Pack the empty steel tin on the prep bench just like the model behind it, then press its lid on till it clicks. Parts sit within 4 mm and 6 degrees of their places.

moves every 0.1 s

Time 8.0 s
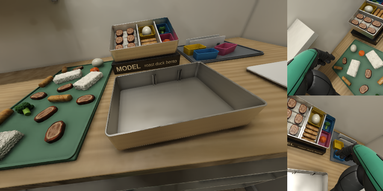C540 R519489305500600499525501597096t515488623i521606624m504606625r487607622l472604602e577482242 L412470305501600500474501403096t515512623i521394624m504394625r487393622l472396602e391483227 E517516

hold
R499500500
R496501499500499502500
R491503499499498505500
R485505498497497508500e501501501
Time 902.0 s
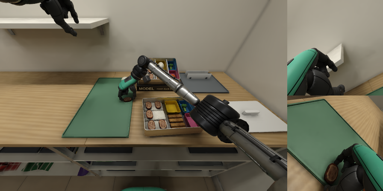C542 R477596347498600499403498478034t515512625i514578626m507544571r491540564l479539557e552560293 L444510342500582558503558419020t516478624i515428626m506457574r490460566l479461560e380519250 E500534

R501488500
R500479500500501499500i501496499
R500474500t500502499i501496499
R500477500500500499500t500502500
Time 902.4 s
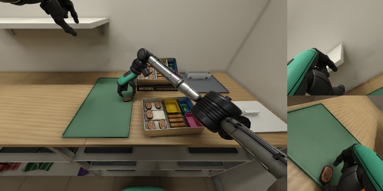C542 R477587347499600499402499479030t515514624i515574625m507544571r491540564l479539557e552557294 L444510342500582558503558419020t516478624i515428626m506457574r490460566l479461560e380519250 E500534

R500488499t500502500i500498500
Rt500503500m500500503r499500502l500500502
Rt500505500i500496500
Rt500505500
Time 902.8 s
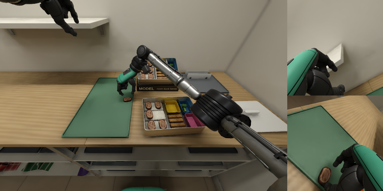C542 R477586347499600499402499478024t515518624i515571625m507543574r490540565l479539559e552555294 L444510342500582558503558419020t516478624i515428626m506457574r490460566l479461560e380519250 E500534

Rt500505500i500496500r500500501
Rt500505500i500497500
Rt500505500i500497500
Rt500504500i500496500
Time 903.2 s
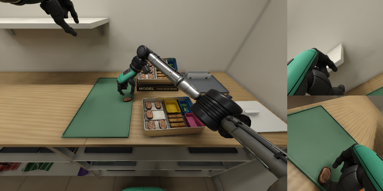C542 R477586347499600499402499478017t515524624i516567625m507543574r490540566l479539559e552555294 L444510342500582558503558419020t516478624i515428626m506457574r490460566l479461560e380519250 E500534

R500498500t499504500
R500494500t500505500i500496500
R500490500t500505500i500496500
R500487499t500505500i500496500
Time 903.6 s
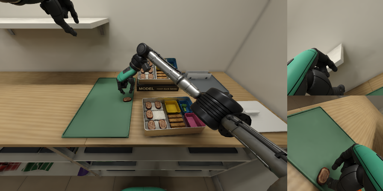C542 R477583347499600499402499478009t515529624i516563625m507543574r490540566l479539559e552554294 L444510342500582558503558419020t516478624i515428626m506457574r490460566l479461560e380519250 E500534

R500488499501500500500t499495500i499507500
R500492499505500501500t499488500i499514500
R499496499509499502500t500482500i499519500
R498499498511499503500t501483500i500517500
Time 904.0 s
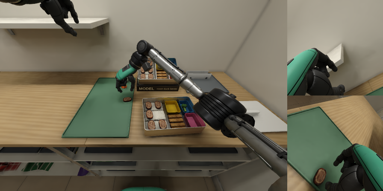C542 R477580347497600507403499478029t515516625i515578625m507544574r490540566l479539559e554555294 L444510342500582558503558419020t516478624i515428626m506457574r490460566l479461560e380519250 E500534

R498500498511499503500
R499500498509499502500
R499500498506499501500t500498500
R500499499503500501500
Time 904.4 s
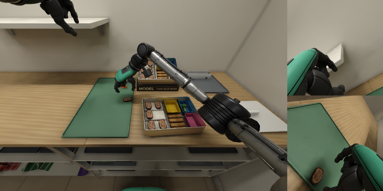C542 R476580347495598519403499476042t515508625i515585625m507544574r490540566l479539559e558559293 L444510342500582558503558419020t516478624i515428626m506457574r490460566l479461560e380519250 E500534

hold
R500500500
hold
R500502500
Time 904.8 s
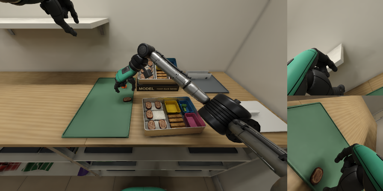C542 R476580347494598519403499477042t515508625i515585625m507544574r490540566l479539559e559559293 L444510342500582558503558419020t516478624i515428626m506457574r490460566l479461560e380519250 E500534

R502508500500501501500
R504515500500502501500
R503521500
R501523500
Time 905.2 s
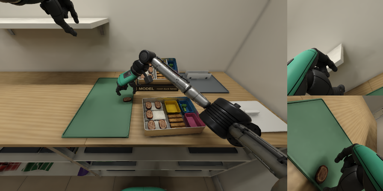C542 R477587347494598519402498479042t515508625i515585625m507544574r490540566l479539559e560562292 L444510342500582558503558419020t516478624i515428626m506457574r490460566l479461560e380519250 E500534

R500525499
R500523499
R500518500
R500511500
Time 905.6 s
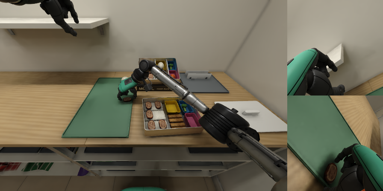C542 R477595347494598519402498479042t515508625i515585625m507544574r490540566l479539559e561566290 L444510342500582558503558419020t516478624i515428626m506457574r490460566l479461560e380519250 E500534

R500505500
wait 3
R500501500
R500500500t500502500i500497500
Rt500504500i500494500
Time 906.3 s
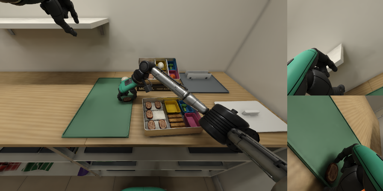C542 R477596347493598519402497479041t515509625i515585625m507544574r490540566l479539559e561567290 L444510343500582558503558419020t516478624i515428626m506457574r490460566l479461560e380519250 E500534

hold
Rt499504500
Rt500503500i501495500
Rt500498500i501495500
hold
Ri500495500
Ri500495500
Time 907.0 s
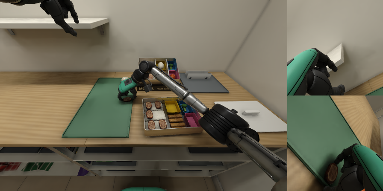C542 R477596347493598519402498479037t515509625i515580625m507544574r490540566l479539559e561567290 L444510342500582558503558419020t516478624i515428626m506457574r490460566l479461560e380519250 E500534

Ri500495500
Ri501495500
Ri501495500
hold
Ri500495500
R501501500i500495500
Ri500498500
Rt500502500i501497500m500500499r500500499
Rm500500498r500500498l500500499
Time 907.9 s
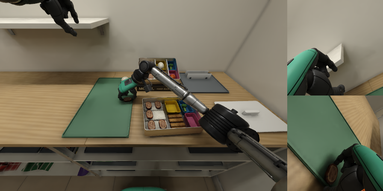C542 R477596347493598519402497479036t515510625i515578626m507544574r490540565l479539559e561567290 L444510342500582558503558419020t516478624i515428626m506457574r490460566l479461560e380519250 E500534

Rt500502500l500500498
Rt500502500m500500498
Ri501496500r500500499
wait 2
Ri501495499
Rt500502499
Rt500502500
hold
R501500500
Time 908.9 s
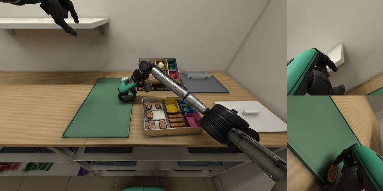C542 R477596347493598519402498479033t515512624i515577625m507544572r490540564l479539558e561567290 L444510342500582558503558419020t516478624i515428626m506457574r490460566l479461560e380519250 E500534

R501495500
R501488500t500501500
R500478500i500496500
R500473500500500499500
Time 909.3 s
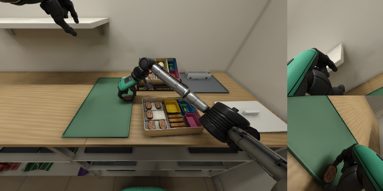C542 R477591347494598519402498479031t515513625i515574625m507544572r490540564l479539558e561565290 L444510342500582558503558419020t516478624i515428626m506457574r490460566l479461560e380519250 E500534

R500476500t500501500i500497500
Rt500502500
R500497500t500504500i500498500m500500503r500500502l500500502
Rt500506500i500496500
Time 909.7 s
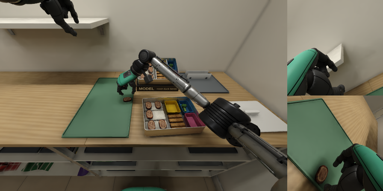C542 R477585347495598519402499479028t516515625i515572625m507544572r490540564l478539558e560562292 L444510342500582558503558419020t516478624i515428626m506457574r490460566l479461560e380519250 E500534

Rr500500502
Rt499505500i499496500
Rt499505500i499496500
Rt500505500i500496500
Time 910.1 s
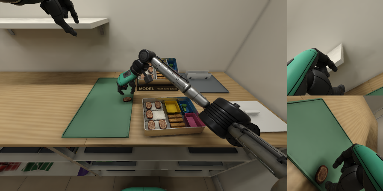C542 R477585347495598519402499479020t515521625i515567625m507544574r490540566l478539559e560562292 L444510342500582558503558419020t516478624i515428626m506457574r490460566l479461560e380519250 E500534

Rt500506500i500495500
R500497500t500506500i501495500
R500493500t500506500i501495500
R500488500t500506500i501495500
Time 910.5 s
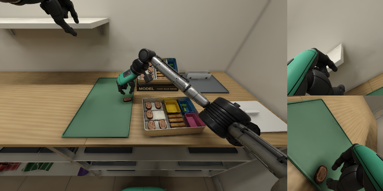C542 R477584347495598519402499479010t515528625i516562625m507544574r490540566l478539559e560562292 L444510342500582558503558419020t516478624i515428626m506457574r490460566l479461560e380519250 E500534

R500485499t500500499i500502500
R498489499500502500500t500493500i499511500
R496495500500503500500t500486500i499517500
R497499500500503500500t500483500i499519500
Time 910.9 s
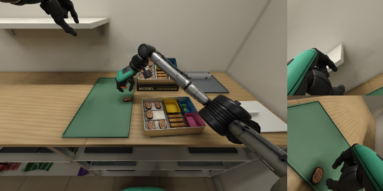C542 R476580347495598519402499481018t515524625i515570625m507544575r490540566l478539559e559560293 L444510342500582558503558419020t516478624i515428626m506457574r490460566l479461560e380519250 E500534

Rt500484500i500516500
R500500500t500490500
R500500500
hold
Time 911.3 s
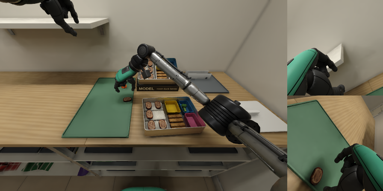C542 R476580347495598519402499482041t515509625i515585625m507544575r490540566l478539559e559560293 L444510342500582558503558419020t516478624i515428626m506457574r490460566l479461560e380519250 E500534

hold
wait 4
R503506499
R505513499500499501500
R504520499
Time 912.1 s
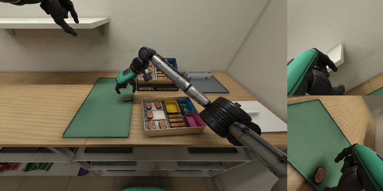C542 R477583347494598519402498481041t515508625i515585625m507544575r490540566l478539559e560562292 L444510342500582558503558419020t516478624i515428626m506457574r490460566l479461560e380519250 E500534

R502523500
R500524500
R500524500
R500519500
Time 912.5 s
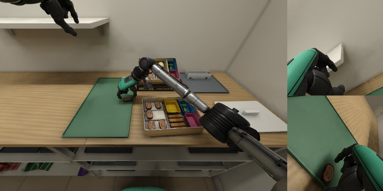C542 R477593347494598519402498481041t515508625i515585625m507544575r490540566l478539559e561566290 L444510342500582558503558419020t516478624i515428626m506457574r490460566l479461560e380519250 E500534

R501514500
R500506500
hold
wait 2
Rt500503500i500497500
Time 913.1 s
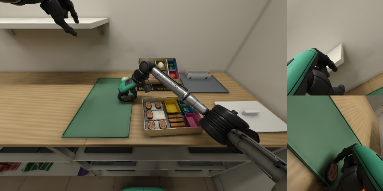C542 R477596347494598519402498481041t515508625i515585625m507544575r490540566l478539559e561568289 L444510342500582558503558419020t516478624i515428626m506457574r490460566l479461560e380519250 E500534

Rt500505500i500495500
hold
Rt500504500i500495500
Rt500503500i500495500
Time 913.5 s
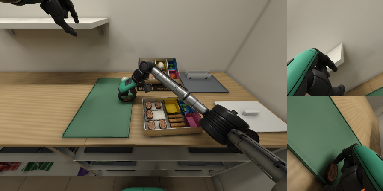C542 R477596347494598519402498481034t515513625i515581625m507544575r490540566l478539559e561568289 L444510342500582558503558419020t516478624i515428626m506457574r490460566l479461560e380519250 E500534

Rt500503500i500495500
Rt500498500i500495500
Rt500500499i500499500
Rt500502500i500498500m500500498r500500499l501500499
Ri500498500r500500498
Ri500497500m500500498l501500498
Rt500502500m500500498
Rl500500499
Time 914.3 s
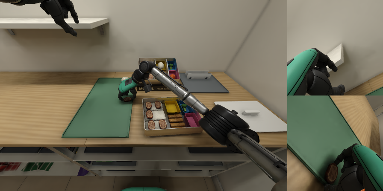C542 R477595347494598519402498481032t515514625i515579626m507544572r490540564l479539558e561568289 L444510342500582558503558419020t516478624i515428626m506457574r490460566l479461560e380519250 E500534

Rr500501499
R501495500
R501488500
R500478500
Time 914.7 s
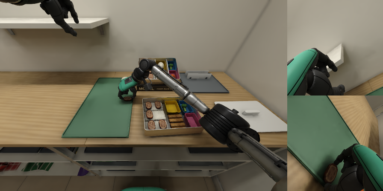C542 R477592347494598519402498481030t515515624i515577626m507544571r490541563l479539557e561567290 L444510342500582558503558419020t516478624i515428626m506457574r490460566l479461560e380519250 E500534

R500473500500500499500t500502500i501496500
R500476500t500503500
R500487500i500497500
Rt500503500i500496500m500500503r500499503l500500502
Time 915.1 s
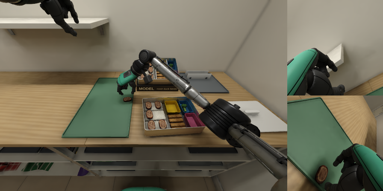C542 R477585347495598519402499481026t515518625i515573626m507544571r490541563l479539557e560563292 L444510342500582558503558419020t516478624i515428626m506457574r490460566l479461560e380519250 E500534

Rt500505500i500494500
Ri500494500
Rt500505500i500494500
Rt500505500i500494500
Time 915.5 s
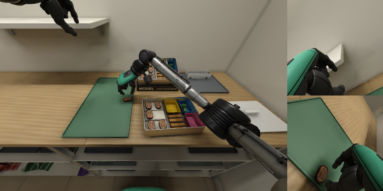C542 R477585347495598519402499481017t515523625i515566626m507544574r490540566l479539559e560563292 L444510342500582558503558419020t516478624i515428626m506457574r490460566l479461560e380519250 E500534

Rt500505500i500494500
Rt499505500i500494500
R500497500t500505500i501494500
R500493500t500505500i501493500
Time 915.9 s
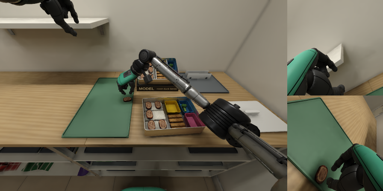C542 R477584347495598519402499481007t515529625i516559626m507544574r490540566l479539559e560563292 L444510342500582558503558419020t516478624i515428626m506457574r490460566l479461560e380519250 E500534

R500489499t500505500i501493500
R500486499t500502500i500497500
R499489500500501500500t500495500i499511499
R496495501500502500500t500489500i499519500
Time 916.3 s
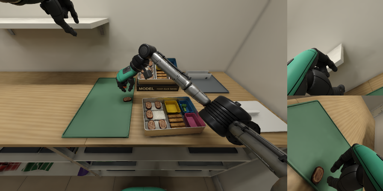C542 R477580347495598519402499482007t515530625i516560626m507544574r490540566l479539559e560561292 L444510342500582558503558419020t516478624i515428626m506457574r490460566l479461560e380519250 E500534

R496499500500502500500t500484500i499522500
R498500500t500482500i500520500
Rt500486499i500514499
hold
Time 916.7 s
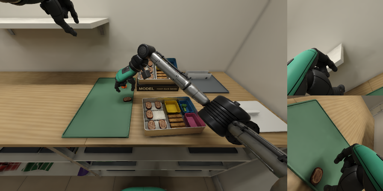C542 R476580347495598519401499483038t515511624i515584625m507544574r490540566l479539559e559561292 L444510342500582558503558419020t516478624i515428626m506457574r490460566l479461560e380519250 E500534

Rt500496500
hold
hold
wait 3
R502506499
